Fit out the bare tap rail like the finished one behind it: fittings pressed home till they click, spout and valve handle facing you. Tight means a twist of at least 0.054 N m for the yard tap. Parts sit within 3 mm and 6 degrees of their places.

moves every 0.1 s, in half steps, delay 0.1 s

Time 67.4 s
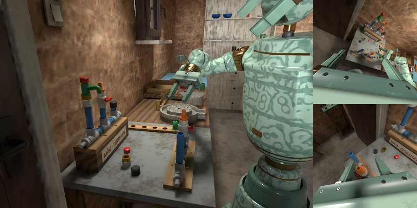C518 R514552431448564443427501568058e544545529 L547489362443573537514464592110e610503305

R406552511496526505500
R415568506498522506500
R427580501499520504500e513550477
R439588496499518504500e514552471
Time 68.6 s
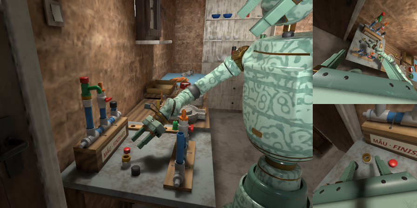C518 R474601426427558463455501589058e550568509 L547489362443573537513464592110e610503305

R497514495
hold
hold
hold
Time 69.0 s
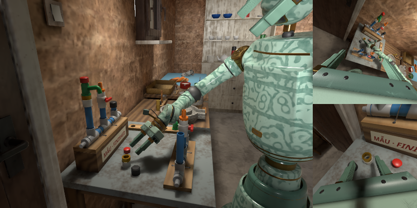C518 R474604425427558463455501589058e550569508 L547489362443573537514464592110e610503305

hold
R488510499
R474520495
R467530491
R466534489502502501500
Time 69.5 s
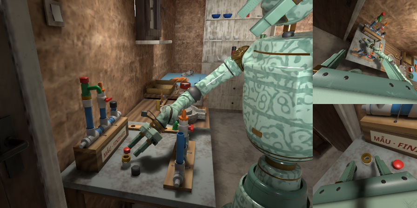C518 R470607424427558463455501589058e549568504 L547489362443573537513464592110e610503305

R472526488
R484516491499500502500
R493508496
hold
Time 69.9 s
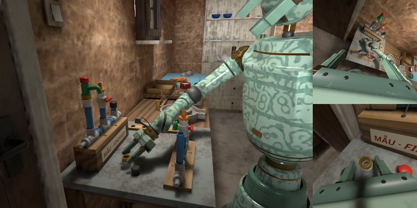C518 R464613422427557464456500590058e548568498 L547489361443573537514464592110e610503305

hold
R500498500500500500460
R499498502500500500460
R502498501500500500462
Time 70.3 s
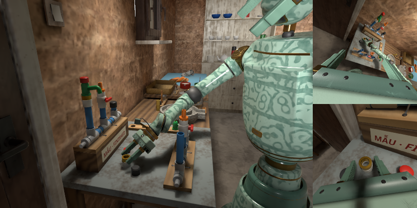C518 R464613422426557464456500590037e548568498 L547489362443573537514464592110e610503305

hold
hold
R500498500
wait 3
R502482501
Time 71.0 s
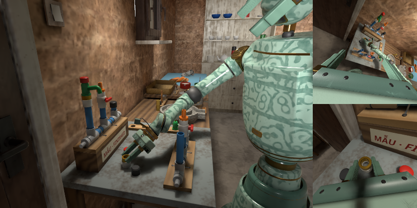C518 R464613422427557464456500590037e548568498 L547489362443573537514464592110e610503305

R502460501
R504436501
R509418498501498498500
R516406496501498496500
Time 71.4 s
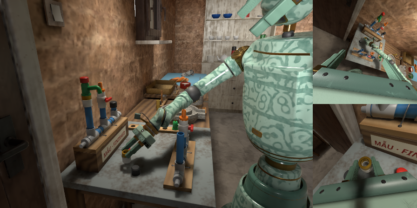C518 R465602422427557464455500590037e546564502 L547489362443573537514464592110e610503305

R522398496
R530398496503500497500
R539400494e488478505
R550406493501502498500
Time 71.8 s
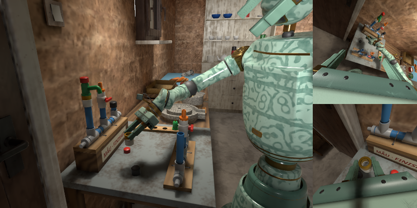C518 R471581421428560464455500589037e542558505 L547489362443573537514464592110e610503305

R557412489501506498500
R570424480500508500500
R581440470499510502500
R587456464499512502500
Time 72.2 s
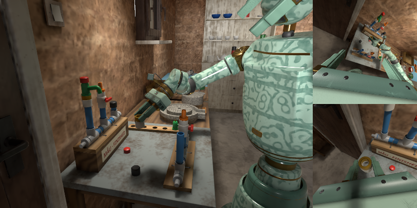C518 R485563417427560467458500591037e541556500 L547489362443573537514464592110e610503305

R591472457499512502500
R592490451499512502500
R589502448498512501500
R579508453498510501500
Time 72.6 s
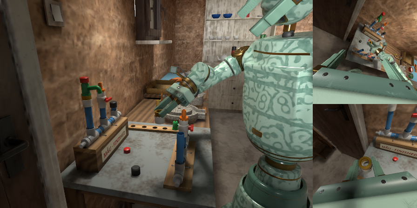C518 R504559408423558473466500594037e545562484 L547489362443573537514464592110e610503305

R567512460499506502500
R545514473499504502500
R525512484
R512506493
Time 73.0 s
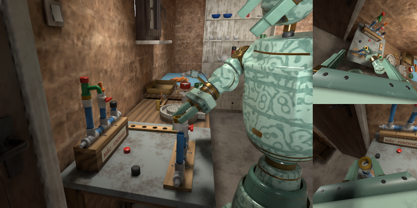C518 R516562400421557476471500596037e551567475 L547489361443573537514464592110e610503305

hold
hold
hold
hold
R500508500
